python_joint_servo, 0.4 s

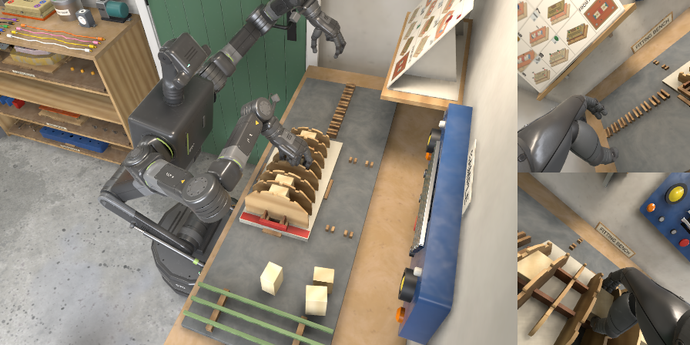R joints 121 24 -86 114 74 -94 88, 477 -19 115, 1 -1 -100, 100 1 1, 47, tips 15 13 124, 23 76 125, 6 75 126, -10 42 56, -22 41 51. L joints 141 74 -85 102 91 -98 27, 451 400 242, -2 3 -100, -100 0 2, 62, tips 15 -8 124, 24 -85 126, 7 -85 126, -10 -40 66, -21 -39 59. Torso joints 159. Base. Camera 755 -819 1071, -30 58 -76, 92 37 -8
right.servo_j([2.118, 0.418, -1.494, 1.984, 1.287, -1.632, 1.533])
right.gripper.move(0.047)
right.move_thumb(0.015, 0.013, 0.124)
right.move_index(0.023, 0.076, 0.125)
right.move_middle(0.006, 0.075, 0.126)
right.move_ring(-0.010, 0.042, 0.056)
right.move_little(-0.022, 0.041, 0.051)
left.servo_j([2.461, 1.290, -1.491, 1.783, 1.590, -1.713, 0.473])
left.gripper.move(0.062)
left.move_thumb(0.015, -0.008, 0.124)
left.move_index(0.024, -0.085, 0.126)
left.move_middle(0.007, -0.085, 0.126)
left.move_ring(-0.010, -0.040, 0.066)
left.move_little(-0.021, -0.039, 0.059)
torso.move(0.159)
base.move(0.000, 0.000, 0.000)

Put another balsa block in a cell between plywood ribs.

right.servo_j([2.124, 0.417, -1.487, 1.977, 1.296, -1.637, 1.525])
right.gripper.move(0.056)
right.move_thumb(0.015, 0.008, 0.124)
right.move_index(0.023, 0.080, 0.126)
right.move_middle(0.006, 0.080, 0.126)
right.move_little(-0.021, 0.041, 0.051)
left.move_ring(-0.010, -0.040, 0.065)
